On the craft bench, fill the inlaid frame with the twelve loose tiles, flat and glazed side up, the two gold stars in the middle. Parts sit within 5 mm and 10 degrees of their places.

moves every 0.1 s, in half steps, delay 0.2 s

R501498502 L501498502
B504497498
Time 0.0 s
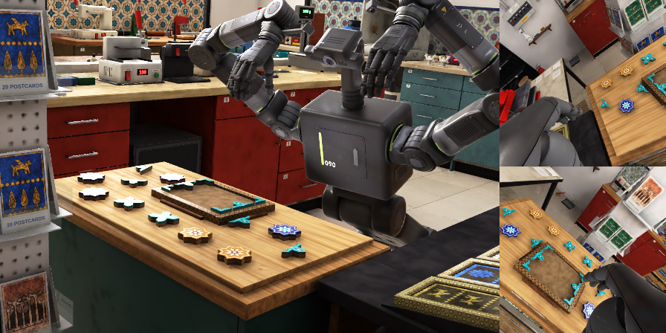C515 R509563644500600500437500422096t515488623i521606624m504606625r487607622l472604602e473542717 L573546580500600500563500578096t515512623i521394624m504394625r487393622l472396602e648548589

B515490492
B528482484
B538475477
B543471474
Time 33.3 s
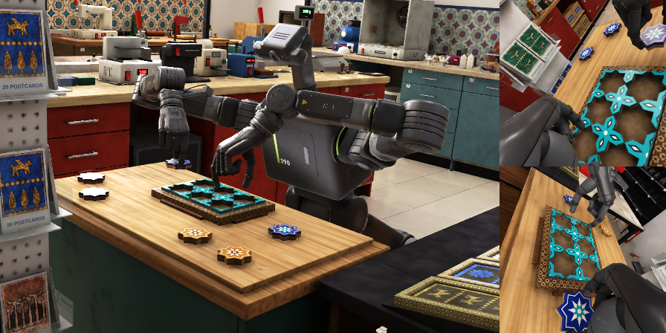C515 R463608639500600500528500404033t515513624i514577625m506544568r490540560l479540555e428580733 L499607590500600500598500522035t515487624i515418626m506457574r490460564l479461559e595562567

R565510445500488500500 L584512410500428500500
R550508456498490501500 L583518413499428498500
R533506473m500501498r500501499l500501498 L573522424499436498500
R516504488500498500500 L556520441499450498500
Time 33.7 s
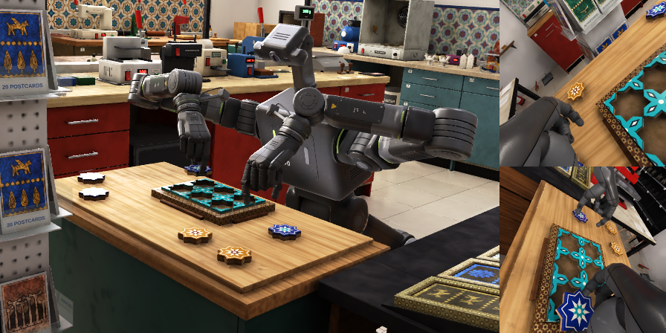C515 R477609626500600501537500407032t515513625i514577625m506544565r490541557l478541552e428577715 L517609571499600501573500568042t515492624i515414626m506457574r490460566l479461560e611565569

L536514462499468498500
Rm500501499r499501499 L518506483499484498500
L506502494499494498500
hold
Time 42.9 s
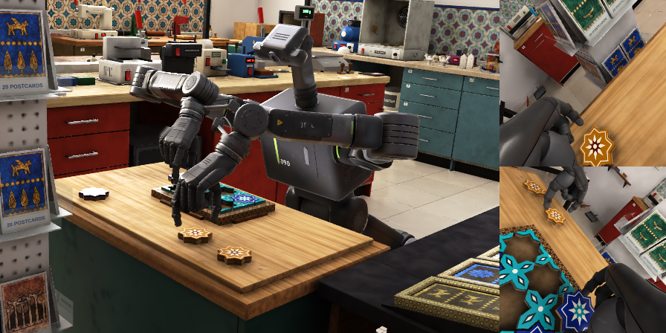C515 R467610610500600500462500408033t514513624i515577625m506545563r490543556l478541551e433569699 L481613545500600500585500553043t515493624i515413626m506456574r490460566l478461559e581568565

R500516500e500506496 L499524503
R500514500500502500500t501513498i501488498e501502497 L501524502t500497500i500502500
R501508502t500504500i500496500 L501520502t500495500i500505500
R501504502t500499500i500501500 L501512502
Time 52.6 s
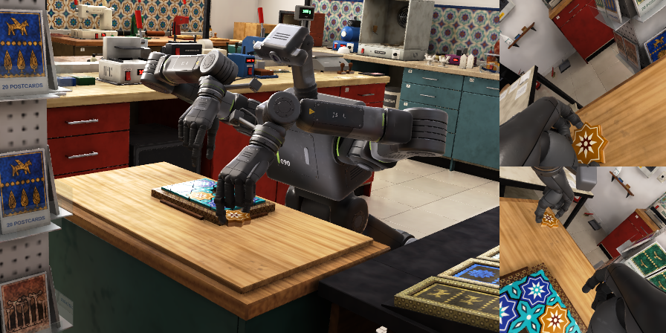C515 R477593599500600499466499406043t515507624i515586626m507544574r490540565l478540559e441558688 L500606541499600500564501577032t515486624i514421626m506457567r491460560l479460554e595564566

R416498585501492502500 L488496621502486499500e455460515
R417498587500492500500 L487496622500486500500m500499498r500499499l500499498e446458518
R416498585500494500500 L487500622500484500500e436460522
R418498581500494500500 L487502619502484499500e428462527
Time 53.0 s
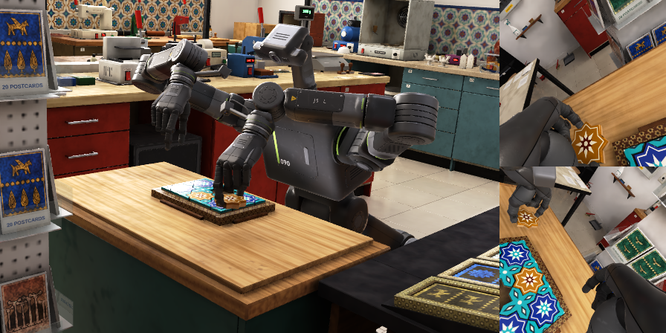C515 R459591617500600500471500404042t515507624i515586626m507544574r490540566l479539560e432563710 L497606566500600500555500583032t515486624i515421625m506457564r490459558l478459552e589557569

R430498570500494500500 L488506617502486499500m500499500r500499499e422464533
R445498556501494502500 L490508616500486500500e420462538
R468498536 L492510600500488500500e425472538
R485498518 L493510579502490499500e437480535
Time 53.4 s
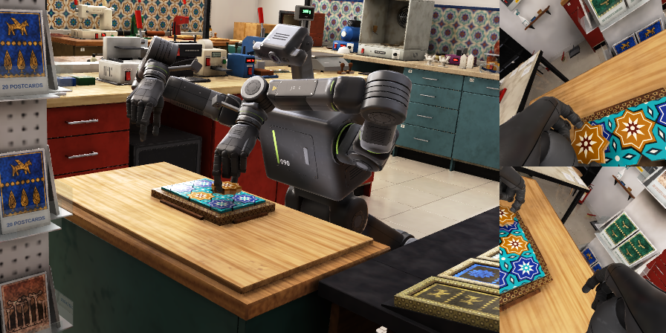C515 R440591636500600499477499403042t515507624i515586626m507544574r490540566l479539560e429572732 L494608595500600499544501590032t515486624i515421625m506455563r490458556l478458551e570547577

R496498505 L496508549502494499500
L500502523
R503496498500500500500 L502498508
hold
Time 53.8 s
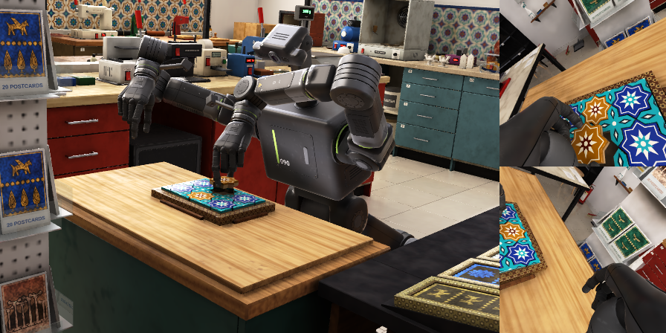C515 R436591640500600500478500403042t515507624i515586626m507544574r490540566l479539560e429573735 L492610609500600499539500592032t515486624i515421625m506455563r490458556l478458551e561544582

hold
hold
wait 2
R505496497 L503498498
L505498497
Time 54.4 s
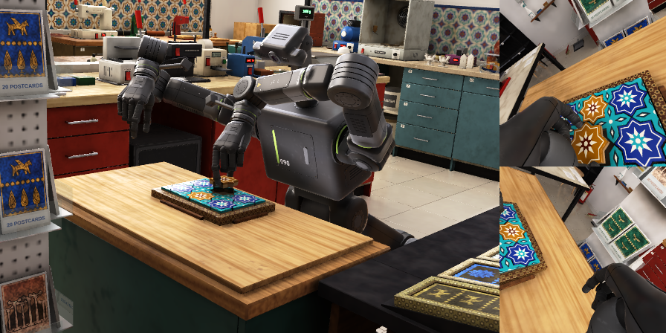C515 R436591640500600500478500403042t515507624i515586626m507544574r490540566l479539560e429573735 L492610610500600500539500592032t515486624i515421625m506455563r490458556l478458551e560543583

hold
R504498500
hold
R503498501 L503498501
L503504501501498502500
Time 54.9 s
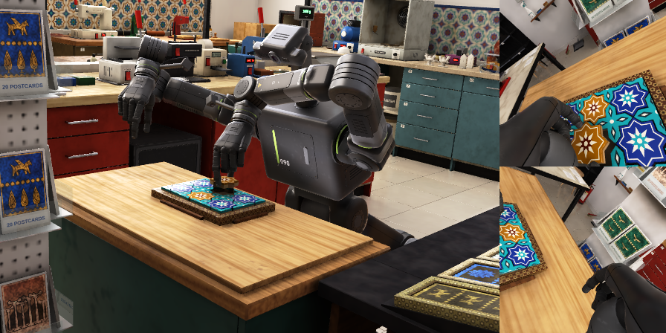C515 R437591639500600500478500403042t515507624i515586626m507544574r490540566l479539560e429573734 L493610610500600500539500592032t515486624i515421625m506455563r490458556l478458551e560543583

L503510501
L502514499500500500500
L502514499t500486498i501513498r500499500
L503510501t500495500i501505500
L503506501t500501500i500499500r500501500
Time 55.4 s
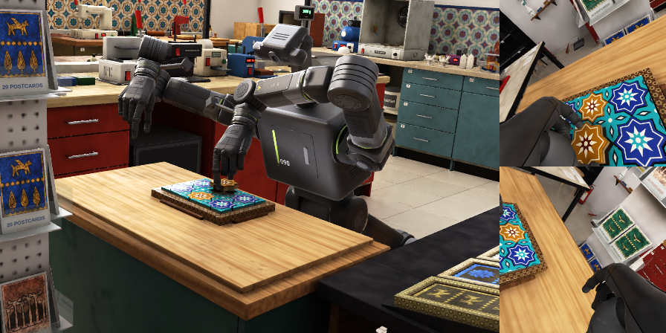C515 R437591639500600500478500403042t515507624i515586626m507544574r490540566l479539560e429573734 L493612610500600500538500593032t515486624i515421625m506455563r490458556l478458551e559544582

Lt500501500i500499500r500501500
L503500501t500502500i500498500
Lt500502500i500498500
Lt500505500i500496500m500500501r500500501l500500501
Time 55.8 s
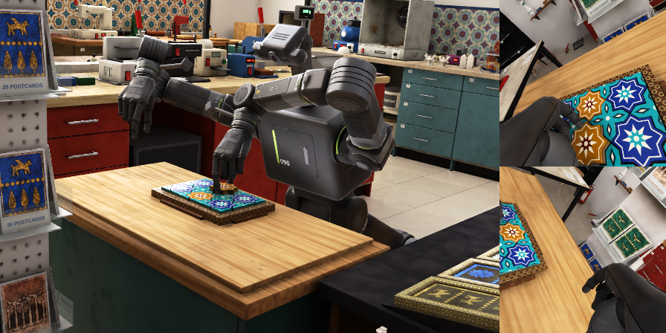C515 R437591639500600500478500403042t515507624i515586626m507544574r490540566l479539560e429573734 L492614610500600500538500592035t515488624i515419625m506455563r490458556l478458551e559545582

L502496499i500494500m500501505r500500503l500502504
L502494499i500496500m500500506r500501504l501503504
L503486498m500500506r500501507l500501504
L505476497500502500500m500500506l500500502
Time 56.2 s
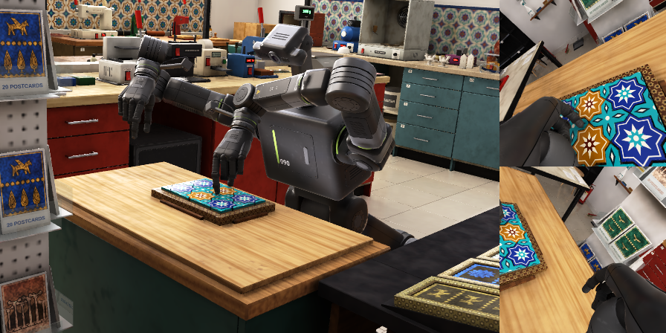C515 R437591639500600500478500403042t515507624i515586626m507544574r490540566l479539560e429573734 L492614610500600500538500592041t515492625i515415625m506455565r490458557l478459552e559545582

L516454484500512500500m500501505r500501504l500500502
L532434464500526500500r500500502
L554424438501544502500r500500502l500500502e632518456
L571424416501560502500e667546449
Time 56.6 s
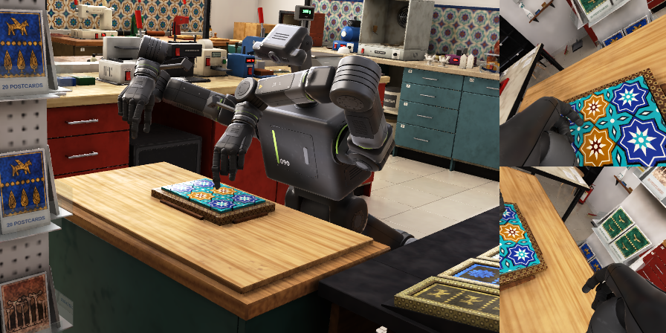C515 R437591639500600500478500403042t515507624i515586626m507544574r490540566l479539560e429573734 L493609609500600500542500591043t515493624i515414625m506456573r490460564l478460556e563544581

L580438408500568500500l500500502e668574458
L581456405500570500500l501501502e650596471
L580474403498570501500e626612481
L580488403497570499500e602600495
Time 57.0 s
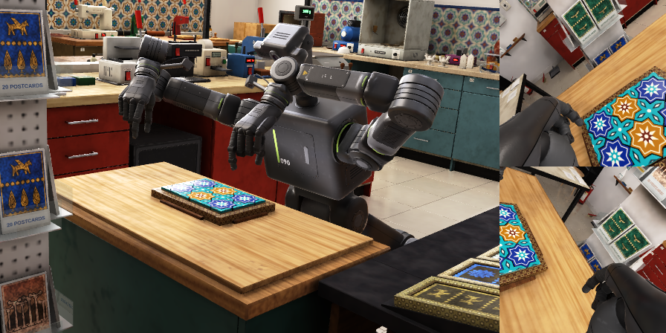C515 R437591639500600500478499403042t515507624i515586626m507544574r490540566l479539560e429573734 L507594592500600501574500567043t515493624i515414625m506456574r490460566l478460558e596553571

L575498411497566499500e577572508
L566498423498558501500e551544511
L548498443498544501500
L526498470499526498500
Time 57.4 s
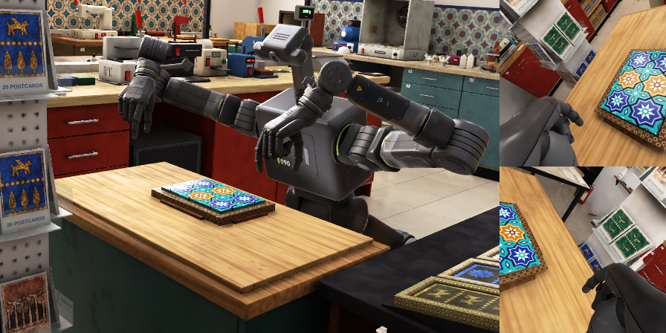C515 R437591639500600500478500403042t515507624i515586626m507544574r490540566l479539560e429573734 L524591572500600501597500522043t515493624i515414625m506456574r490460566l479461560e619574570

L512498488499512498500
hold
hold
hold
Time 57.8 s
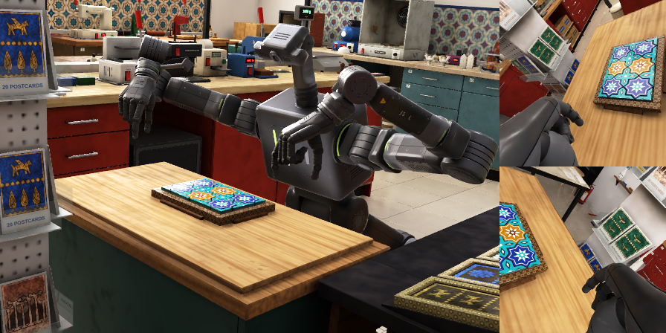C515 R437591639500600500478500403042t515507624i515586626m507544574r490540566l479539560e429573734 L531591563500600501600500500043t515493624i515414625m506456574r490460566l479461560e623577571

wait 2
L499498503
hold
L500498504
hold
